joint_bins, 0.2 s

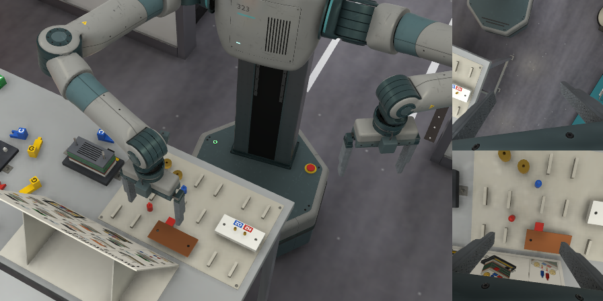R joints 97 27 -99 93 -84 85 -106, 638 -118 947, -1 0 -100, 17 99 0, 128. L joints 130 66 -110 124 111 -95 79, 449 361 1092, 0 0 -100, -39 92 0, 128. Torso joints 678. Base. Camera 1326 264 2279, -56 -17 -81, -31 95 2

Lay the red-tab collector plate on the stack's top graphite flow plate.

123 113 125 110 126 123 124 255 128 128 128 128 128 128 128 255 128 128 128 128
